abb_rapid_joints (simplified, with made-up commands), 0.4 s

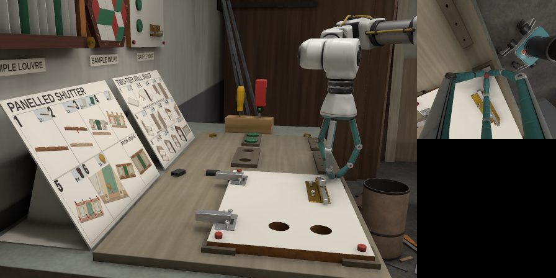R joints 87 85 -97 130 -98 82 127, 318 -313 48, 0 0 -100, -16 99 0, 10, tips 0 -11 200, 10 6 199, -10 6 199. Torso joints 376. Base. Camera 890 503 360, -28 -93 -23, -96 29 1
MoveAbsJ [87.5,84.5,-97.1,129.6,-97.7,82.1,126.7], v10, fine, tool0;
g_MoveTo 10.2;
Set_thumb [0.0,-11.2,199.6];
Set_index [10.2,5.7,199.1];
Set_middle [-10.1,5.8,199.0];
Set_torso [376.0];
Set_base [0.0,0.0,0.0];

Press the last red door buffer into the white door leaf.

MoveAbsJ [87.5,84.5,-97.1,129.6,-97.6,82.0,126.6], v10, fine, tool0;
g_MoveTo 12.4;
Set_thumb [0.0,-12.5,199.6];
Set_index [11.2,6.0,199.2];
Set_middle [-11.7,7.0,198.9];
Set_base [0.1,0.0,0.0];
